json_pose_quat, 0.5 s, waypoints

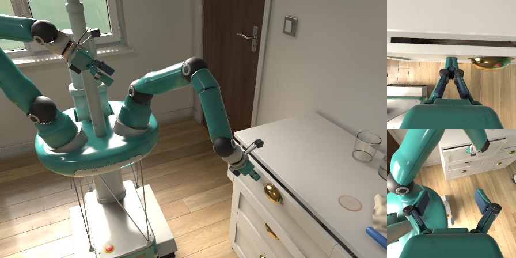R 267 59 1120, 20 72 -67, 97 -22 6, 96. L 539 486 754, 0 63 -78, 100 0 0, 0. Camera 1211 -66 1495, -77 34 -53, 41 91 -1
{"right": {"position": [0.267, 0.059, 1.120], "rotation": [0.233, -0.704, -0.581, -0.335], "gripper": 0.096}, "left": {"position": [0.539, 0.486, 0.754], "rotation": [0.235, -0.668, -0.666, -0.233], "gripper": 0.000}}

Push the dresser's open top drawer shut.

{"right": {"position": [0.268, 0.060, 1.120]}, "left": {"position": [0.540, 0.526, 0.754], "rotation": [0.236, -0.668, -0.665, -0.236]}}
